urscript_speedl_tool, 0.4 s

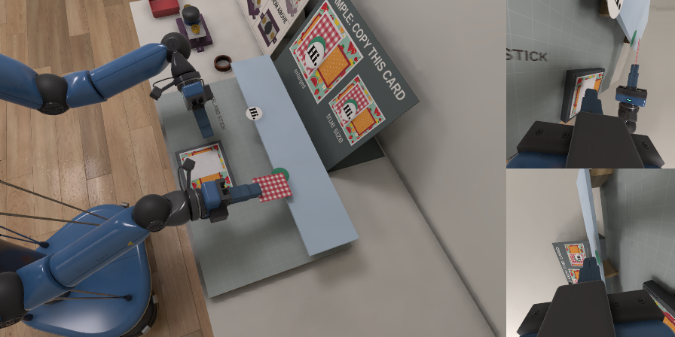R 22 648 263, 92 22 32, -21 97 -8, 0. L -100 685 439, 35 53 -77, 21 -85 -49, 0. Base. Camera 1630, 3 90 44, 100 -3 0

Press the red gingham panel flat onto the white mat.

speedl(in_tool([-0.168, 0.059, -0.146, 0.00, 0.00, 0.00]), a=5) # right
rq_move(255) # right
speedl(in_tool([0.000, 0.000, 0.000, 0.00, 0.00, 0.00]), a=5) # left
rq_move(255) # left
set_base([0.000, 0.000, 0.000])
